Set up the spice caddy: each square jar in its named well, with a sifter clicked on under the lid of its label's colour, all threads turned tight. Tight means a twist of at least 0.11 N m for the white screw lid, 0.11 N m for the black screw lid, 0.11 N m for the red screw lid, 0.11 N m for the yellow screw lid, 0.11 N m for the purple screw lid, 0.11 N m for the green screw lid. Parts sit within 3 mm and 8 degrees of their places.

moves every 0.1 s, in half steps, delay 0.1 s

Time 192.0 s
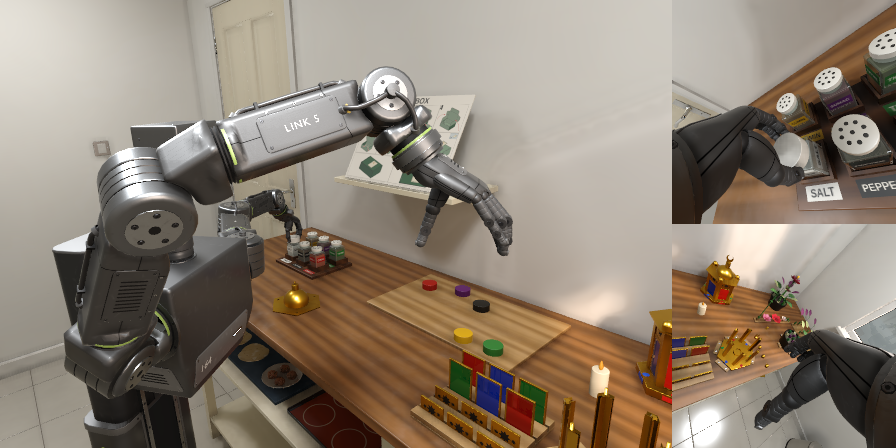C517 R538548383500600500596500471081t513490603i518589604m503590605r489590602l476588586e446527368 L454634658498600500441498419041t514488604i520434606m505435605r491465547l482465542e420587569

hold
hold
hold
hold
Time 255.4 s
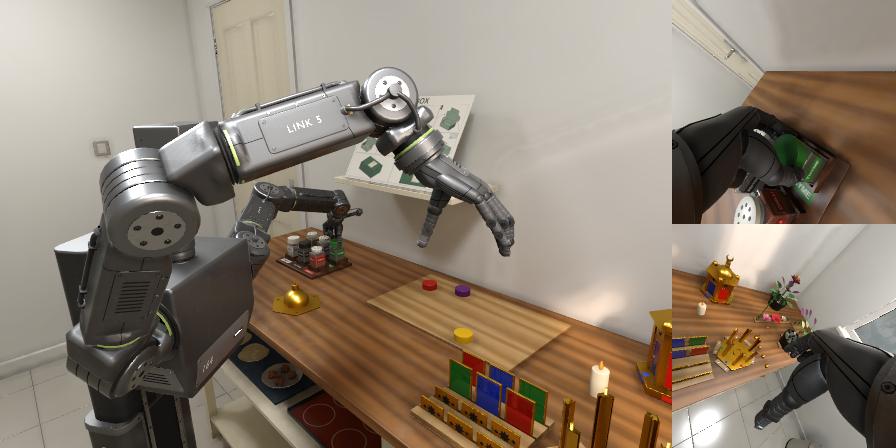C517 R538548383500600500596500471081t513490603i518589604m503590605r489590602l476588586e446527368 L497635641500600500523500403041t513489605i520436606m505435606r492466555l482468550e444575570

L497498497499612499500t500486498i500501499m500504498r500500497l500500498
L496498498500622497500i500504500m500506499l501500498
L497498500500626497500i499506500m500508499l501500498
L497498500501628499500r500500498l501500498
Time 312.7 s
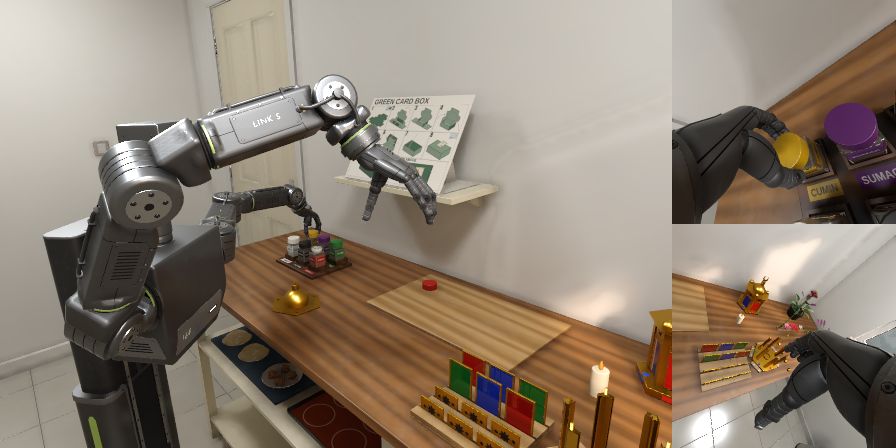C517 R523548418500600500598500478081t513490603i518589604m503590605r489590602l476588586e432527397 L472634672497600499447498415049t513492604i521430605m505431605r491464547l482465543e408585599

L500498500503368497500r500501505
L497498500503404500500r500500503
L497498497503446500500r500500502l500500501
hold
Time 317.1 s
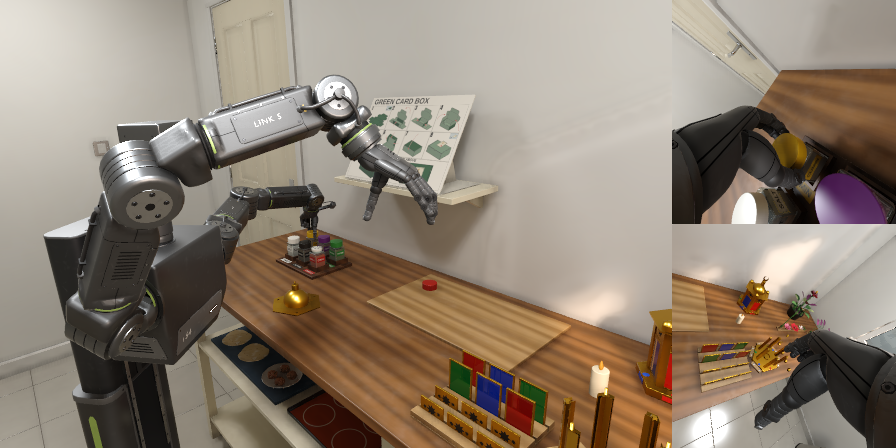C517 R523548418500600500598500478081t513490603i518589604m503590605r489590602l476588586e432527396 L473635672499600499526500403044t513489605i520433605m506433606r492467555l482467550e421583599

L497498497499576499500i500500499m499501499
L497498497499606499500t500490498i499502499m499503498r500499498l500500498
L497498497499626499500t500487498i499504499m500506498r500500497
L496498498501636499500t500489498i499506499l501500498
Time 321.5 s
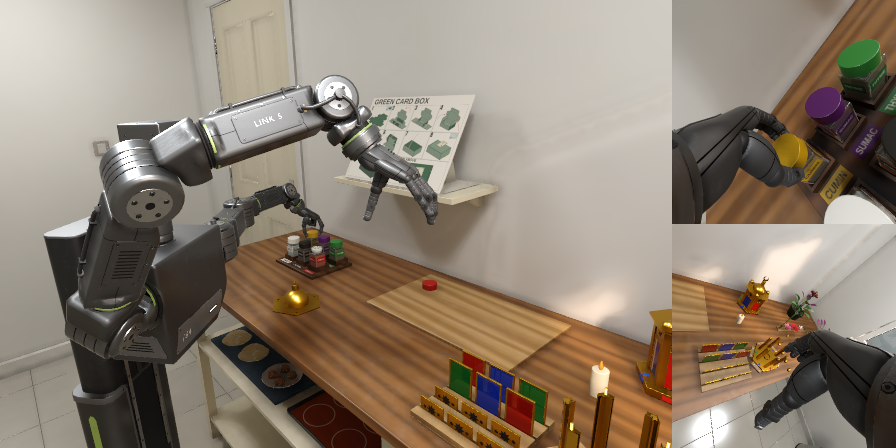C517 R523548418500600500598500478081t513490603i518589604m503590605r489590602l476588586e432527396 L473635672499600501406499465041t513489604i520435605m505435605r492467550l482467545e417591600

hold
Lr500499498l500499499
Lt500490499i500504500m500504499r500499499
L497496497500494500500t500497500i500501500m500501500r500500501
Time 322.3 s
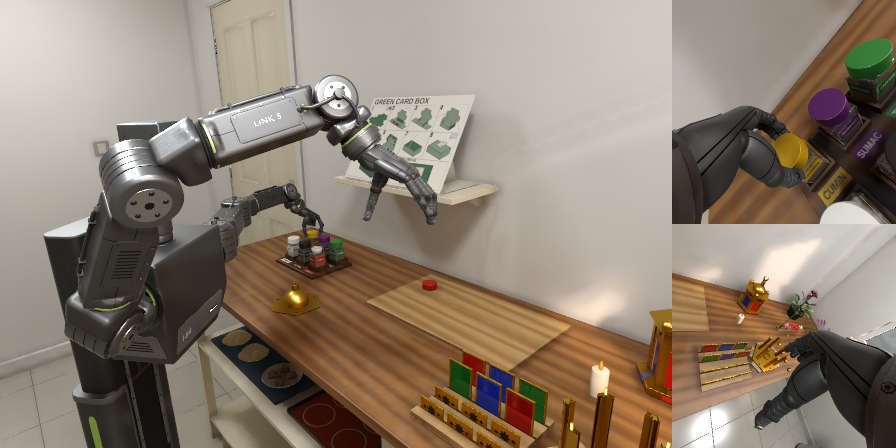C517 R523548418500600500598500478081t513490603i518589604m503590605r489590602l476588586e432527396 L473635672498600500412499453045t513490604i520433605m505433605r492466549l481466544e415590600

L499496496501378499500t500504500i500495500m500495500r500500501
L499498496501366499500t500503500r500500503l500500501e511440495
L502498496503360497500
L501498499503358497500l501501504
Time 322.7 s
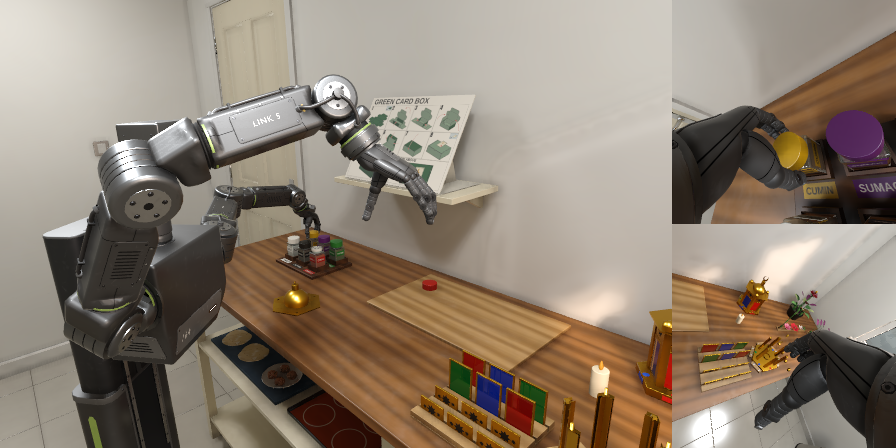C517 R523548418500600500598500478081t513490603i518589604m503590605r489590602l476588586e432527396 L472635671498600498460498408053t513494604i520429605m505429605r492467551l481466545e409581599

L500498500504362499500r500500502l501501504
L497498500503400500500t499500500
L496500498503444500500r500500502
Lr500500502l500500501
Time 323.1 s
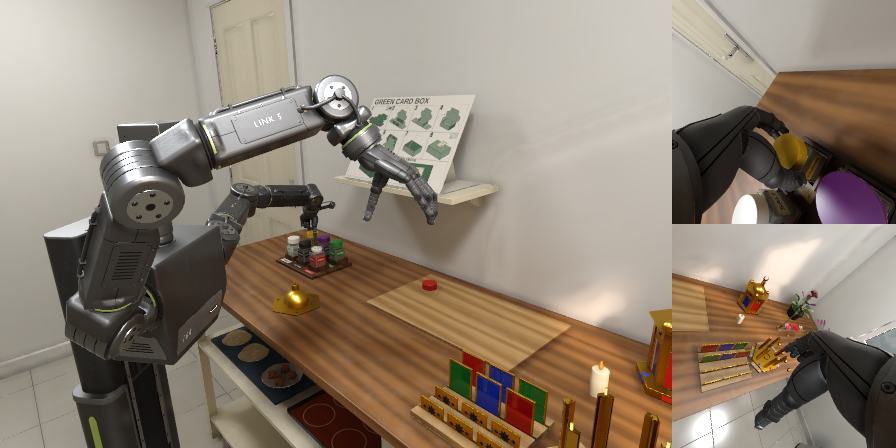C517 R523548418500600500598500478081t513490603i518589604m503590605r489590602l476588586e432527397 L473635672499600499528499404053t513494604i520428605m505428605r492467553l482467549e422580599

hold
L497496497500498500500
Lr500500501
L499498499
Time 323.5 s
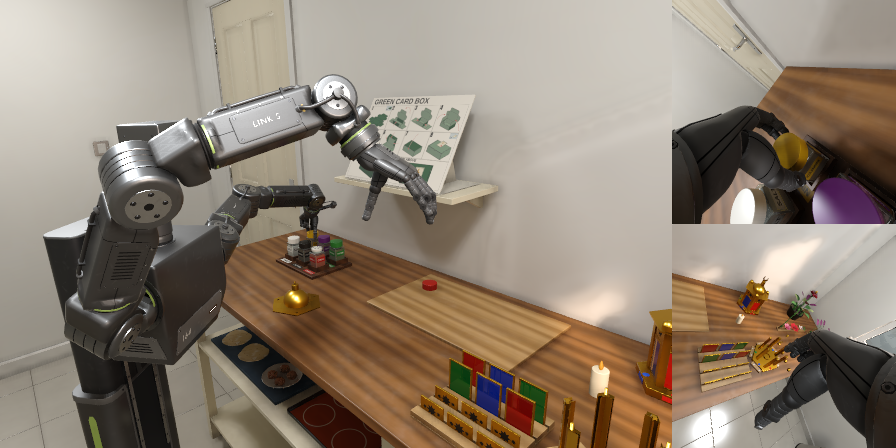C517 R523548418500600500598500478081t513490603i518589604m503590605r489590602l476588586e432527396 L473635672499600500533500406053t512494604i520428605m505428605r492467555l482467550e424581599

L497500500500502500500t500494500i500506500m500506500
L497500500500506500500t500489500i500511500m500511500
L497498500500520500500t500488500i500512500m500512500
L499498499500540500500t500496500i500506500m500503500
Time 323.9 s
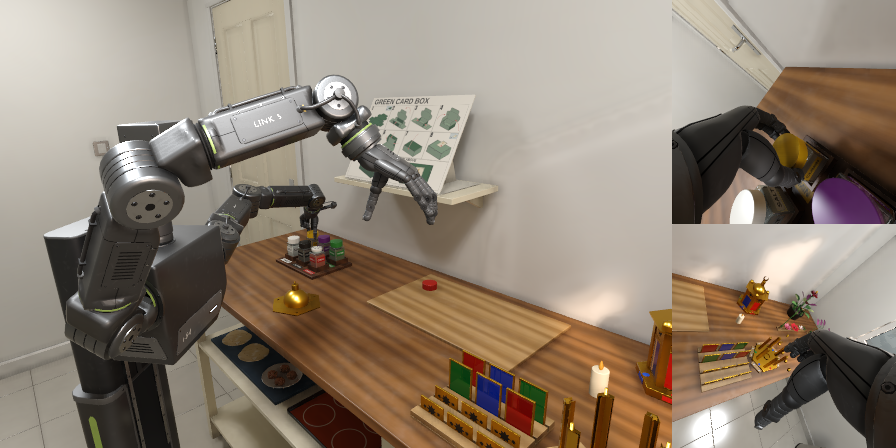C517 R523548418500600500598500478081t513490603i518589604m503590605r489590602l476588586e432527396 L473635672499600500531500405042t512489605i520435606m505434606r492467556l482467550e424581599

L497498497499564499500t500495499i499500499m500501499r500500499
L497498497499586499500t501490498i499502499m500502498r500500498l500500498
L497498497499602499500t501487498i499504499m500505498r500500497l501500498
L496498498500610497500i499506500
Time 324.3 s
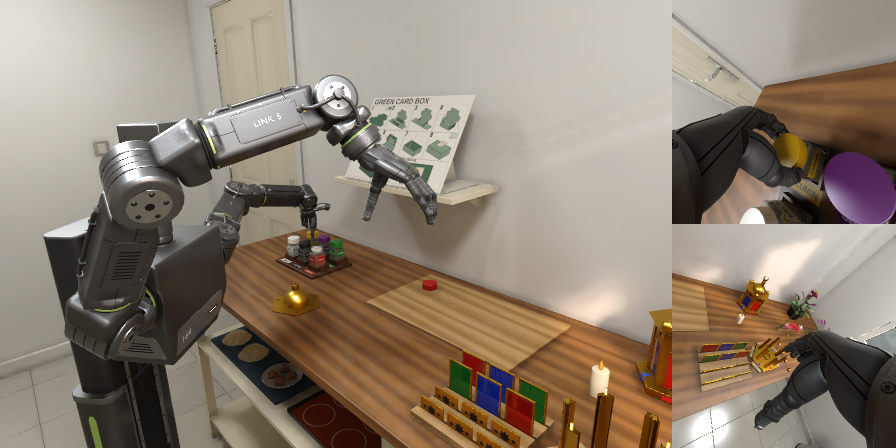C517 R523548418500600500598500478081t513490603i518589604m503590605r489590602l476588586e432527396 L473635672499600499494499400042t513488604i520434605m505434605r492467554l482467549e417579599

L496498498501614499500i499508499m500508499r500500498l501499498
L497498500501616499500r500500498
L499498499501616499500t500488499r500500498l500500498
L497498500501616499500
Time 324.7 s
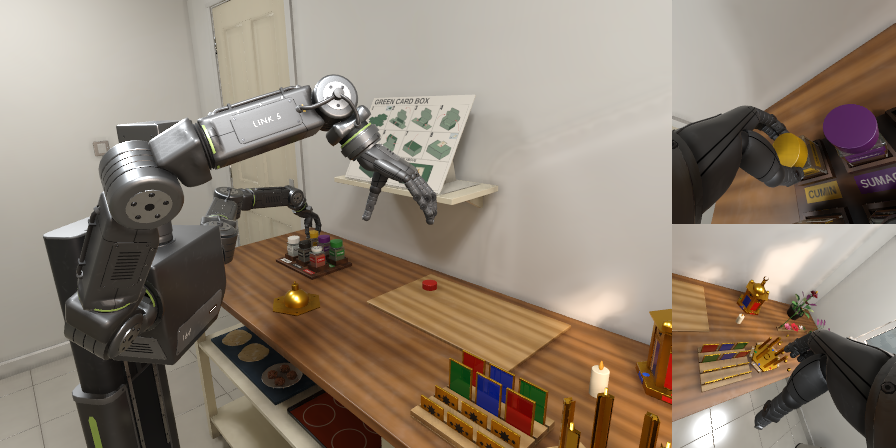C517 R523548418500600500598500478081t513490603i518589604m503590605r489590602l476588586e432527397 L473635672498600499435498424041t513488604i520435605m505435605r492467552l483466546e409582599

L499496499501598499500i500506500m501506499r500500498l500500498
L500496497501562499500
L499498496501530499500
Lt499487498r500499498l500499499
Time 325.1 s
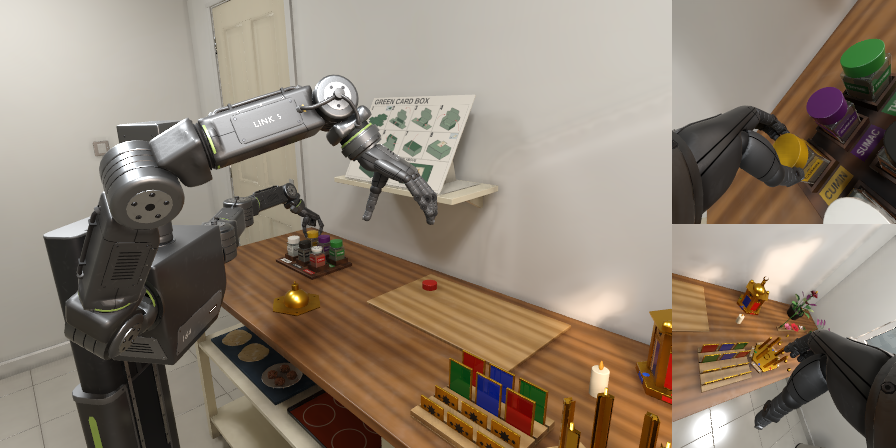C517 R523548418500600500598500478081t513490603i518589604m503590605r489590602l476588586e433527397 L473635672499600500407499464041t513489605i520435606m505435605r492467549l482466544e417591600

L497498497
hold
hold
L497496497500496500500t500490499i499504499m500504499r500499499l500499499
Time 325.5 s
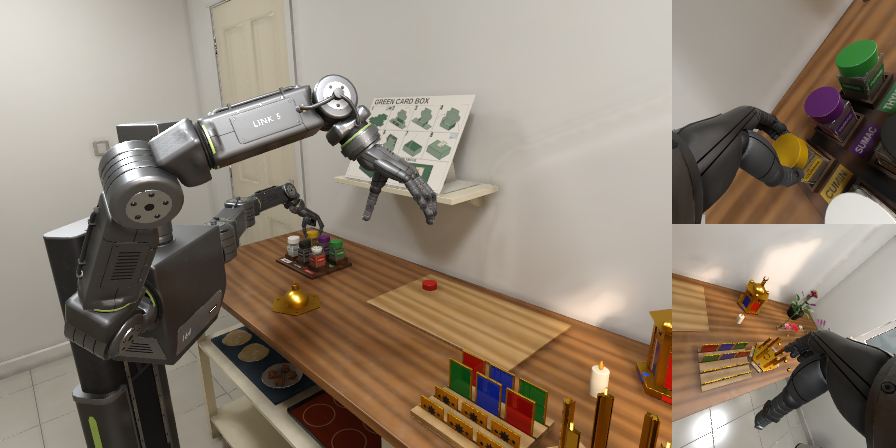C517 R523548418500600500598500478081t513490603i518589604m503590605r489590602l476588586e432527396 L473635672499600501406500466041t512489604i521435606m505435605r492466548l482466544e418591600

L497496497500488500500t500497500i500501500m500501500r500499500l500500499
L497496497500466500500t500501500i500499500m500499500r500501500l500500501
L497498497500444500500t500501500i500499500m500499500r500501501l500501501
L496498498500418500500t500502500i500498500m500498500
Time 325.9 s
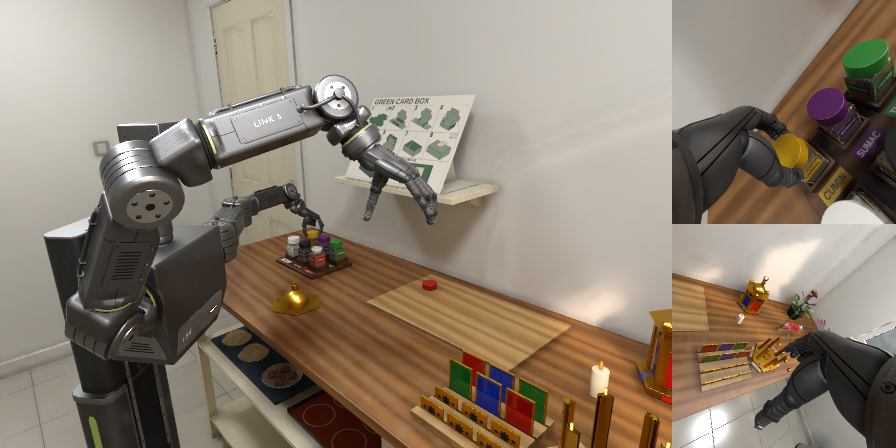C517 R523548418500600500598500478081t513490603i518589604m503590605r489590602l476588586e432527396 L473635672499600500410499456044t512490605i521434606m505434606r492466548l482465543e415590600

L497498497501402499500t501502500i500497500m500498500
L497496497501392499500t501505500i500493500m500494500r500500501l500500501e492440494
L500496497501386499500t500503500i499494500m500495500r500500503l501501503
L500498497501384499500i499497500r500501503l500500503
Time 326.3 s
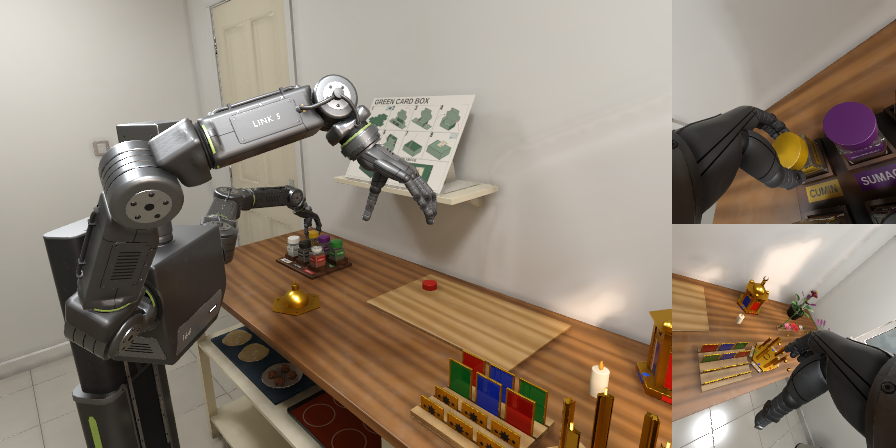C517 R523548418500600500598500478081t513490603i518589604m503590605r489590602l476588586e432527396 L472635672498600499446498416052t513493605i521429606m505429606r492466549l482466544e409582599

L501498499503384497500r499499504l500500502
L500498500503384497500r500500504l500500501
L497498500501388499500t500499500l500500501
L496500498500418500500r500500502l500500501
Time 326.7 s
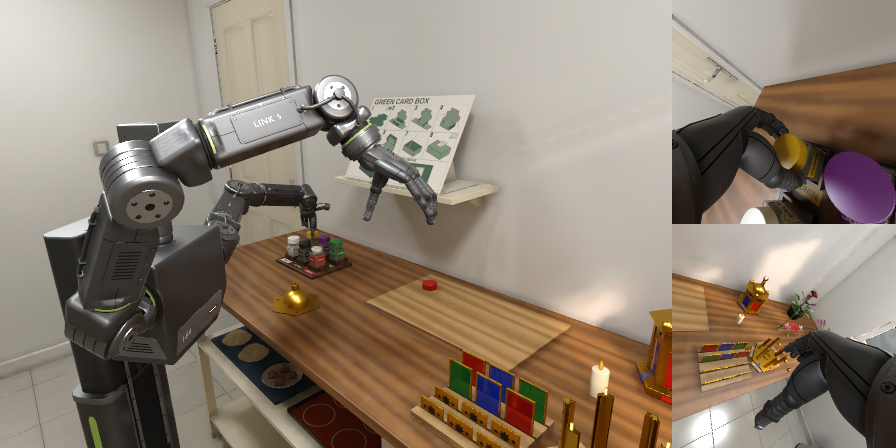C517 R523548418500600500598500478081t513490603i518589604m503590605r489590602l476588586e432527397 L473635672499600499509499400055t512494605i520427606m505427606r492466554l482466547e417578599

L496500496500454500500l501501503
hold
Ll500500501
hold
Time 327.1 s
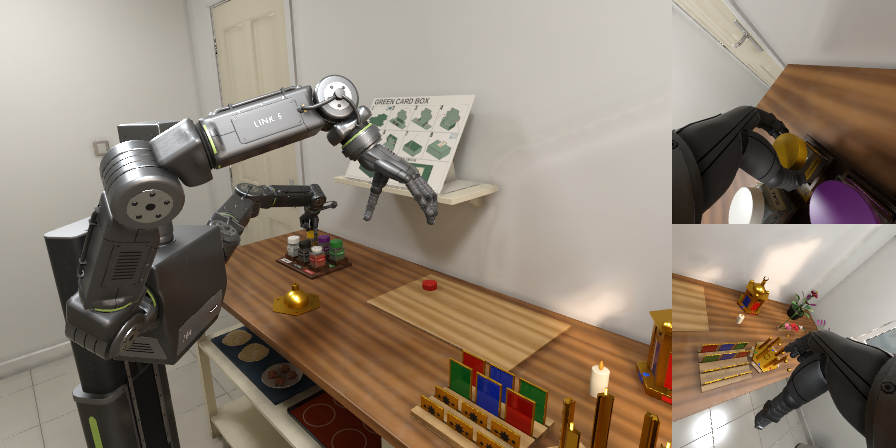C517 R523548418500600500598500478081t513490603i518589604m503590605r489590602l476588586e432527396 L473635672499600499536499407054t512494605i520427606m505427606r492466555l482467550e425580599

hold
L499500499500506500500t500495500i500504500m500506500l500500501
L497500500500516500500t500489500i500509500m500511500
L497498500500536500500t500489500i500510500m500512500
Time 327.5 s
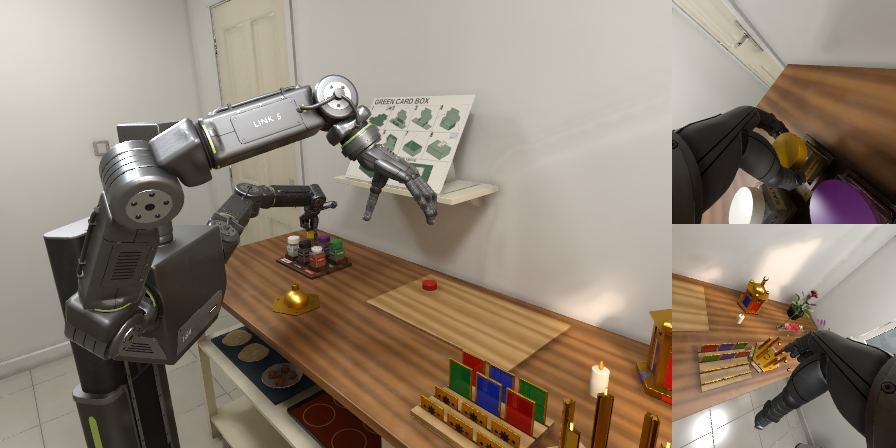C517 R523548418500600500598500478081t513490603i518589604m503590605r489590602l476588586e432527396 L473635672499600499534499406049t513491605i520429606m505431606r492466555l482467550e425580599

L497496500500560500500t500497500i500511500m500507500
L496498498500588500500i500502499m500503498
L497498497499606499500t500487498i500506499m500505498r500500499l501500498e429498498
L497498497500602497500t501478496i499507498m500509497r500500497
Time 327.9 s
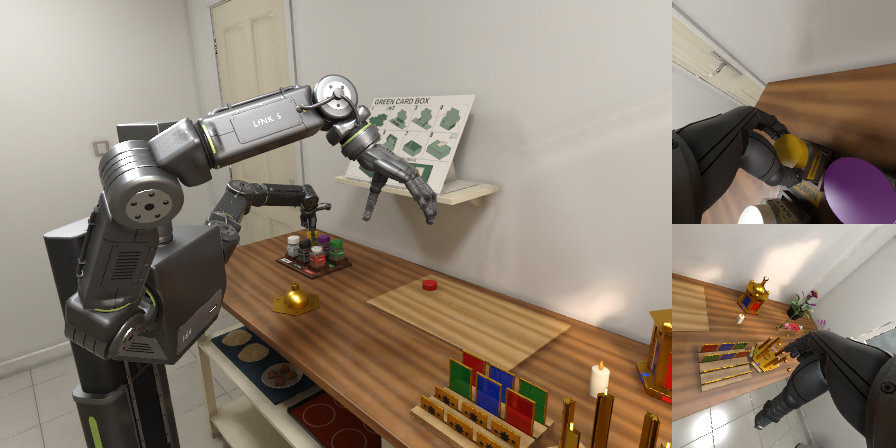C517 R523548418500600500598500478081t513490603i518589604m503590605r489590602l476588586e432527396 L473635672498600499499499400042t513490605i520435606m505435606r492466555l482467550e418578599

L499498499500588497500t500477495i499509498m500511497
L499498499501574499500t500477495i499512498m500513497l500500498
L499498499501568499500r500500498
L499498499501566499500t499478495r500500498l500500498
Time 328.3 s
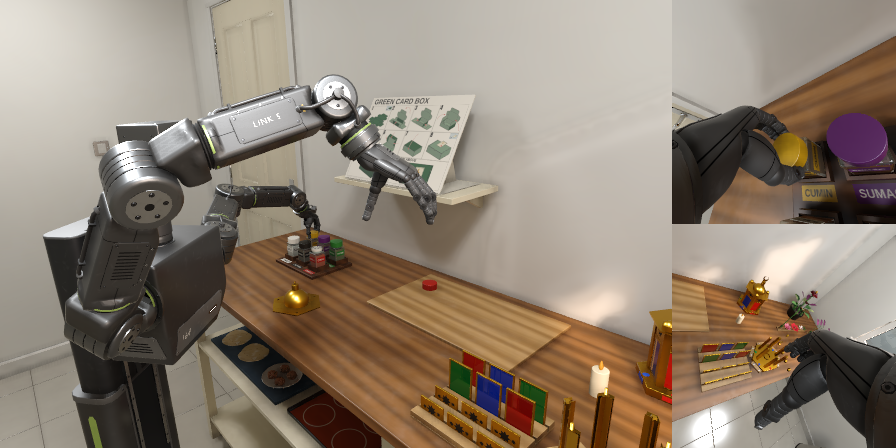C517 R523548418500600500598500478081t513490603i518589604m503590605r489590602l476588586e433527397 L472635672499600500451499413040t514488605i520435605m505435605r492466552l482467548e410580598

L499498499501566499500i499511498r500500498l501500498
L500498497500566500500
L500498497500564500500t496477495m501511497r500500498l500499498
L499496496500554500500
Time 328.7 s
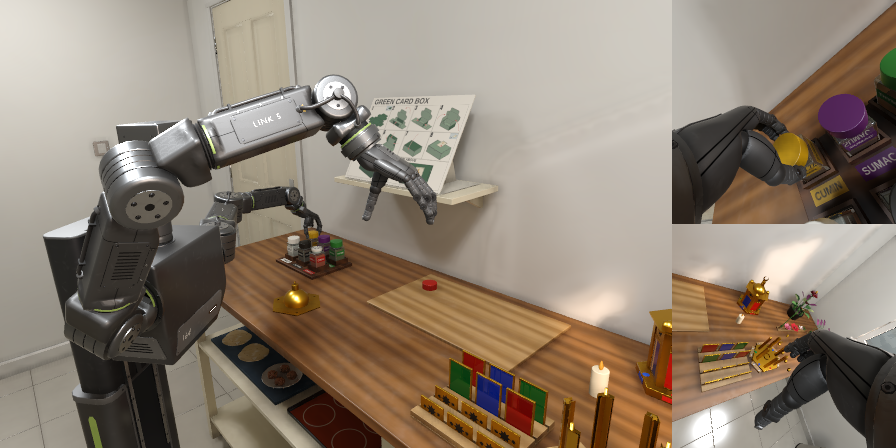C517 R523548418500600500598500478081t513490603i518589604m503590605r489590602l476588586e433527397 L472636672499600500423499437040t516488605i520435605m504436605r492466550l483467546e409586599

L499498499500496500500
L499498496t492477495m501509497r500499499l500499498
hold
Lt492477495r500499499
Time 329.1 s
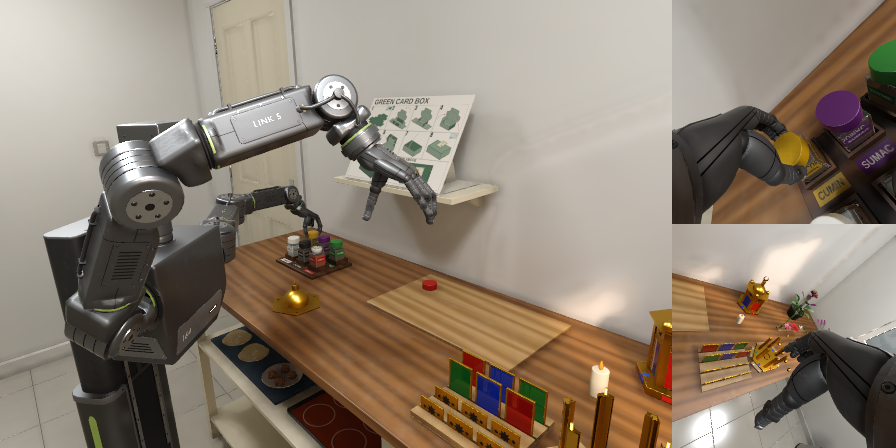C517 R523548418500600500598500478081t513490603i518589604m503590605r489590602l476588586e433527396 L472635672499600500420499439040t516488605i520435605m505437605r492466548l482465543e411587599

hold
Lt495481496i500509499m501509498
Lt498492499i500504499m500504499
L499496499t501500500i500499500m500499500
Lt500501500i500499500
L497494497t499501500i500498500m500498500
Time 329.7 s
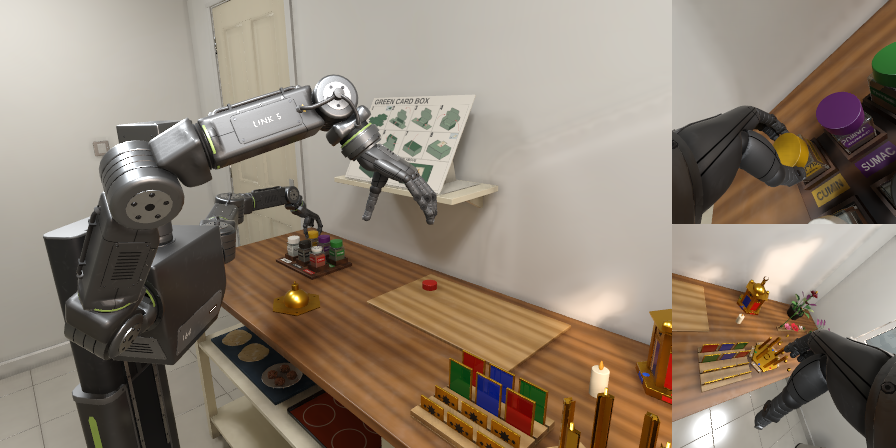C517 R523548418500600500598500478081t513490603i518589604m503590605r489590602l476588586e433527397 L472636672499600500421499438042t515490605i520435605m504436605r492465548l482465543e410587599

L497480497t499501500i500498500m500498500
L497462494t499503500i500495500m500495500r500500501l500500501
L501452477500502500500t498509500i500491500m500490500
L506452453500504500500t498513500i500486500m501485500r500501505l500502504
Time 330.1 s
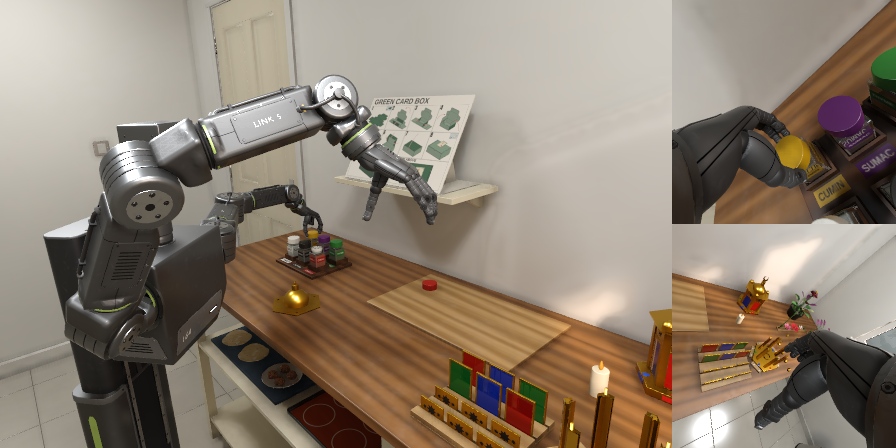C517 R523548418500600500598500478081t513490603i518589604m503590605r489590602l476588586e432527397 L473633672499600500421499439048t515492605i520432605m505433605r492465548l482465543e410586599

L516462421501506499500t498513499i500486500m501485500r500501504l500501503
L526474393501508499500l501501505
L539486375499510499500r500500502
L550494367499510499500t500501500l501501502
